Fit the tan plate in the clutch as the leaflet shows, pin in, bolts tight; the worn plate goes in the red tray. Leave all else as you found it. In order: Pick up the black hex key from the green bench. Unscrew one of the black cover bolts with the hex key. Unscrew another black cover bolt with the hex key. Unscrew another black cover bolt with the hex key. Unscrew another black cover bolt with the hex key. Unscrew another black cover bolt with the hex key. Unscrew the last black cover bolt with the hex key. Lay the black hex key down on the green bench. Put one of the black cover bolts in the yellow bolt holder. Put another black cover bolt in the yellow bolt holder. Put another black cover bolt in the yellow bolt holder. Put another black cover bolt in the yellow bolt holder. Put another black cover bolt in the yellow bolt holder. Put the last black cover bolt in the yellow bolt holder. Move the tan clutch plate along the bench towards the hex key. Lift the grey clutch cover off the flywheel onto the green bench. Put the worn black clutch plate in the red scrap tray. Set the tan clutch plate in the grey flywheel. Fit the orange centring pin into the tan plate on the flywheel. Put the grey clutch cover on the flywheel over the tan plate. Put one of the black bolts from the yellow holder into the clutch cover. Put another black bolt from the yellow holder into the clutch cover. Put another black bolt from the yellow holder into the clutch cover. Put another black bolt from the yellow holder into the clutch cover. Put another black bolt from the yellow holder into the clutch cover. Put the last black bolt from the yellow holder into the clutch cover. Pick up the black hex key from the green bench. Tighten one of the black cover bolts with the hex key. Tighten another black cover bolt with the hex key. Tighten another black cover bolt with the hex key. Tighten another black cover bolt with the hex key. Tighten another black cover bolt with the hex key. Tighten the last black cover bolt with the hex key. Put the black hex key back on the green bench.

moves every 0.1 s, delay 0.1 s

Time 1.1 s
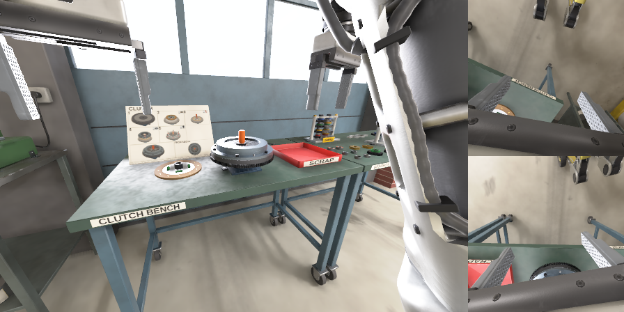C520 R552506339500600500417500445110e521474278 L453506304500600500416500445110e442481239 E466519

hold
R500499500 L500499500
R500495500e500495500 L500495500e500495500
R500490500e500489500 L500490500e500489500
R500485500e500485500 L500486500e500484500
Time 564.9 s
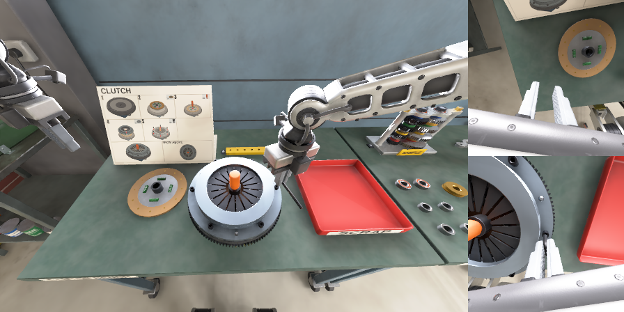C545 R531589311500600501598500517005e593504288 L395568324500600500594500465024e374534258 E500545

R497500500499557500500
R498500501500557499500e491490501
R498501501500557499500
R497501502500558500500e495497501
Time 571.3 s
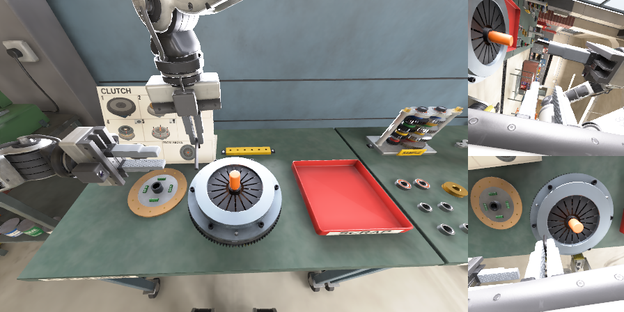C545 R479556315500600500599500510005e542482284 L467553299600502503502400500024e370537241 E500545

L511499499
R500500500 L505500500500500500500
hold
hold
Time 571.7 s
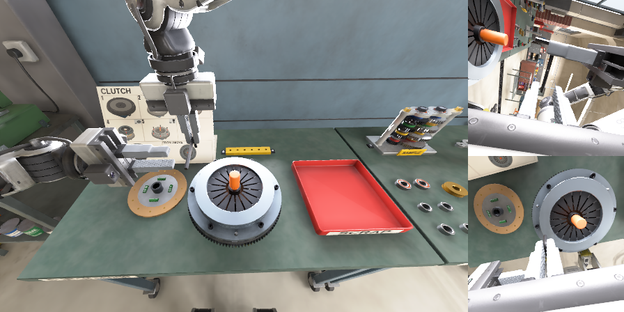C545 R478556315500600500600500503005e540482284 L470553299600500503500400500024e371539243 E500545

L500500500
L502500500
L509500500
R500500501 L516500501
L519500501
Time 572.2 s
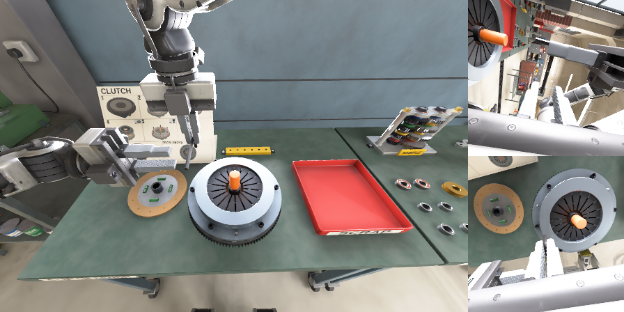C545 R478556315500600500600500503005e540482284 L472553299600500503500400500024e371540244 E500545

L518500500
L511500500
hold
L500500500
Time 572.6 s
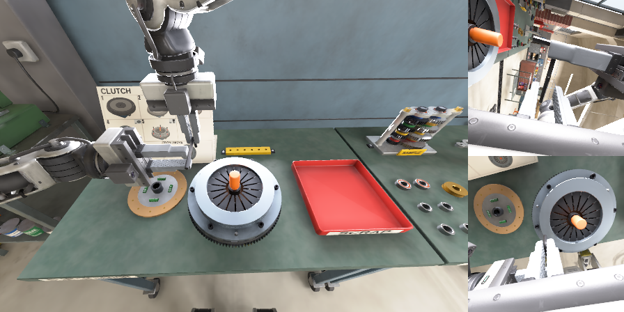C545 R478556315500600500600500503005e540482284 L479553300600500503500400500024e372544249 E500545

hold
L500500500500500500476
hold
hold
hold
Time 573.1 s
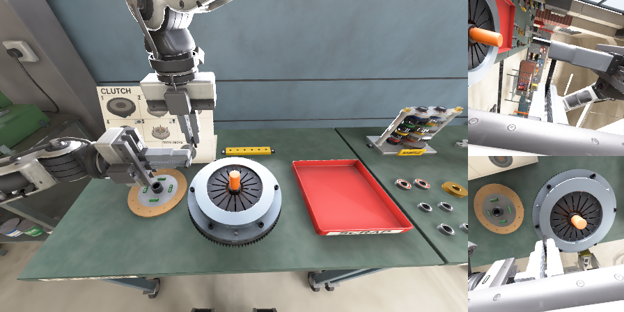C545 R478555315500600500600500503005e540482284 L479553300600500503500400500006e372544248 E500545

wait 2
B500500505
B500500519
L499500500 B500500536
B500500545
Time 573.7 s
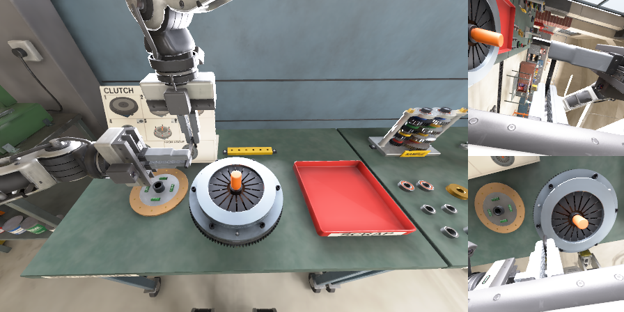C545 R478555315500600500600500503005e539482284 L479553300600500503500400500006e372544246 E500545

R499500499 B500500542
B500500527
hold
R502501500
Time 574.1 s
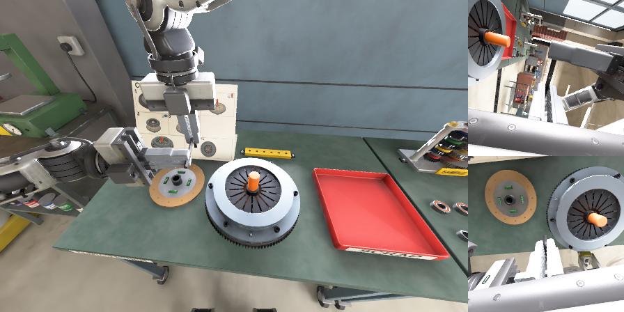C545 R478555315500600500600500503005e540482284 L479553299600500503500400500006e373544249 E500545

hold
hold
R500500500500500500500
hold
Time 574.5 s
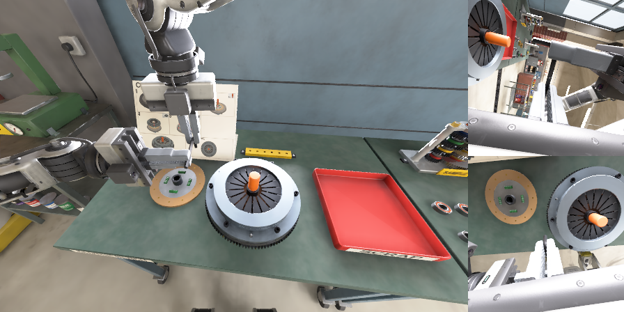C545 R478556315500600500600500503005e540482284 L479553299600500502500400500006e372544249 E500545

hold
R500500500500500500518 L500500500500500500500
hold
hold
hold
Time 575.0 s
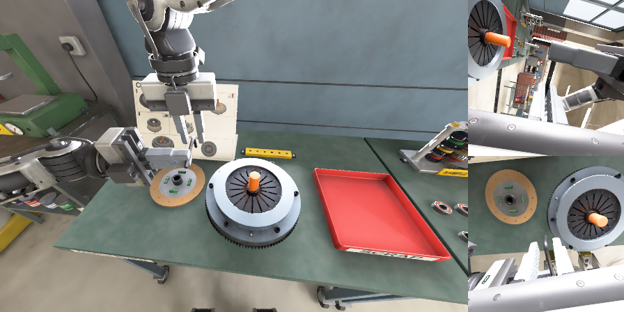C545 R478556315500600500600500503023e540482284 L479553300600500503500400500006e372544249 E500545

R500496500
R500487500
R507480499500499500500
R520477497500498500500
R533482496500496500500 L496501499500500502500
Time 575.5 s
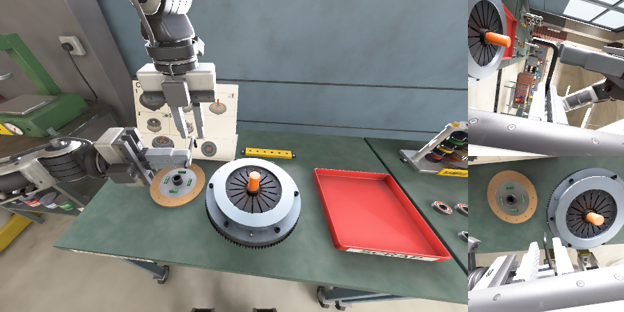C545 R480549315500600500600500504023e545479282 L479553299600500502500400500006e373544249 E500545

R543494495500495500500 L487504499500501507500
R549504494500494500500 L472507503500503514500
R551507493500494500500 L453511513500504521500
R551507494500494500500e544498489 L438514519500505526500
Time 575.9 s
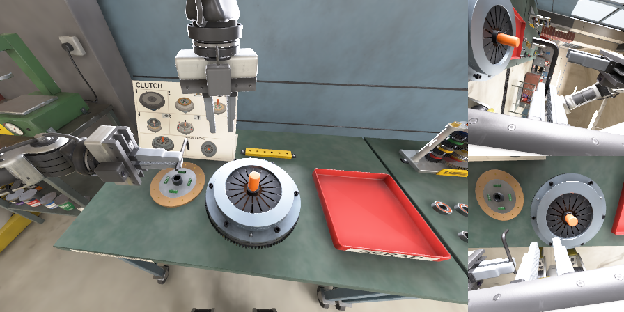C545 R500548312499600501599501512023e565476279 L470555301599515500515401500006e371538244 E500545

R550507494499494499500 L427516521501506530500
R550507493499494499500 L422518517502507532500
R551507494500494500500 L423520511502506532500
R551507494500494500500e549517487 L428525507502506531500
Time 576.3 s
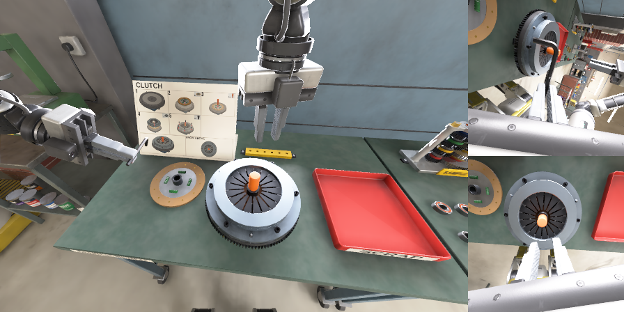C545 R522551309500600500598500521023e585478272 L438563309582556493556417494006e371535244 E500545

R550507493500494499500e548522486 L432531505503506530500
R548507494500495499500e547529486 L439537499504506528500
R546507495500495499500 L451540486504505526500
R540506495499495499500 L460541477504505526500
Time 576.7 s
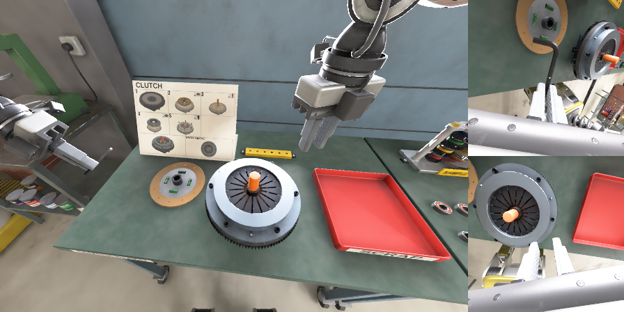C545 R544554306499600500596500529023e605489265 L410577309551586492585449486006e370534241 E500545

R529504496e524522488 L463541475505506526500
R517502498500498500500e516518494 L464541477506506524500
R507501499e507508497 L465542480505505522500
Re501501500 L472545484504503518500
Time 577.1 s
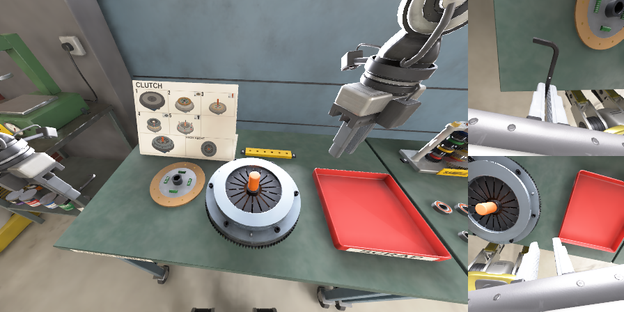C545 R554556305499600500594501533023e612496262 L396592300519598496595480477006e369530233 E500545

L485551489503502511500
L496549493502501505500
L500540497501500502500
R500500500 L500529499
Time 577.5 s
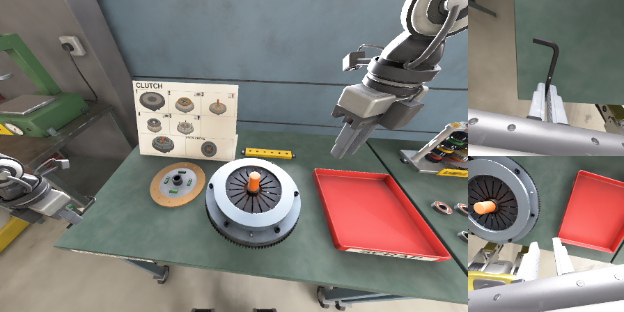C545 R555556305500600500594500534023e613497262 L388616294500600500596500473006e369531232 E500545

L500519500
L500510500
hold
hold
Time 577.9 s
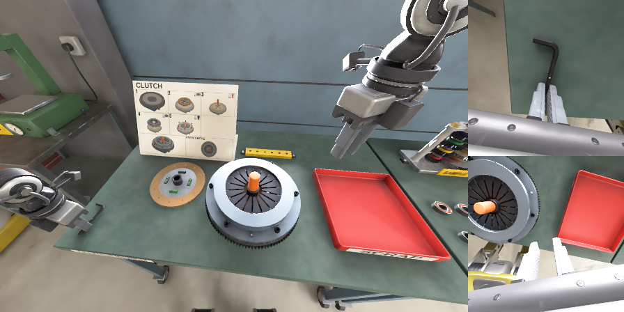C545 R555556305500600500594500534023e613497262 L388623295500600500596500473006e369533234 E500545

L500500500
hold
R496505496500500500497 L500500500500500500516
R487514488499501499500
R477524479498501499500 L500495500
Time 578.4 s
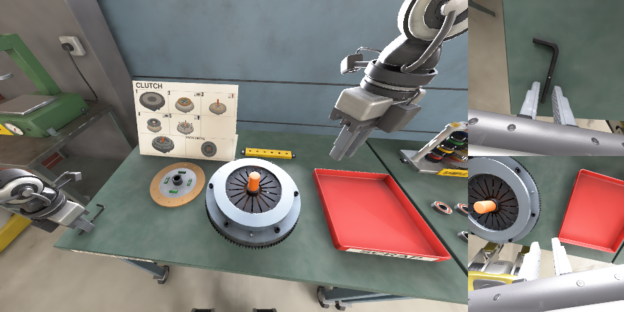C545 R552559303500600499594500533020e611496263 L388623295500600500596500474022e369533234 E500545

R468533471497502499500 L499486500
R463539466496502499500 L500479500
R461541464495502499500e462492535 L500477500
R463540466495502499500 L501476504
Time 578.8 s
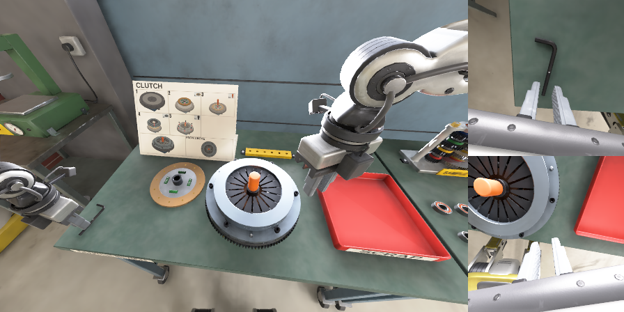C545 R537575289502600494595500531020e600493275 L388615294500600500596500474022e369530232 E500545

R468538472497502499500 L503473513500501500500
R477536482498501500500 L503466525499502500500
R487534496 L500456540499503500500
R495530505 L502449543500503500500
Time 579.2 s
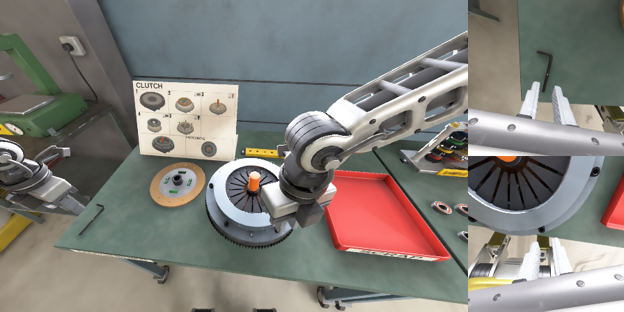C545 R526591281504599490596499529020e585497289 L389600305500600500596500471022e370533237 E500545

R498524506 L511446532500503500500
R499516502 L516447524500503500500e505504531
R500507501 L513451525500503500500
L508460524500503500500
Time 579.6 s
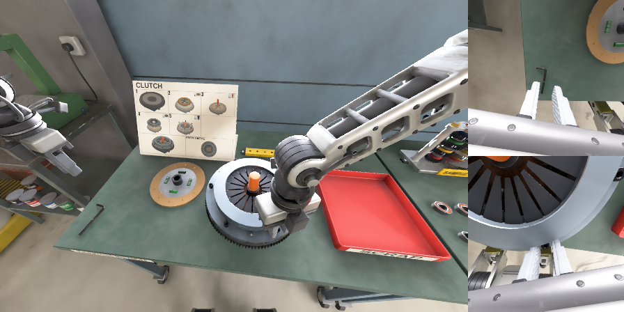C545 R526598282503599490596500529020e582501293 L394576318500600500594500467022e372535251 E500545

L504472518
L502483511
L501493505
hold
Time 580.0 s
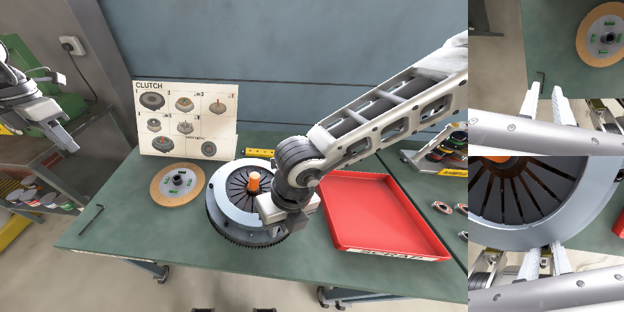C545 R526598282503599490596500529020e582501292 L395568323500600500594500465022e375535258 E500545

hold
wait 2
R500500500500500500480
hold
hold
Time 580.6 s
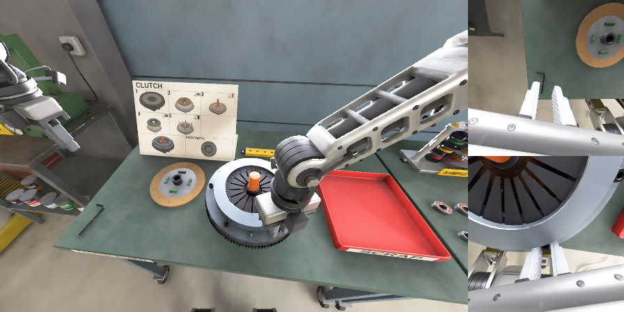C545 R526598282503599490596500529012e582501292 L395568324500600500594500465022e375535258 E500545

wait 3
R500499500500499500500
R500498500500496500500
R500497500500493500500
R500498500500492500500
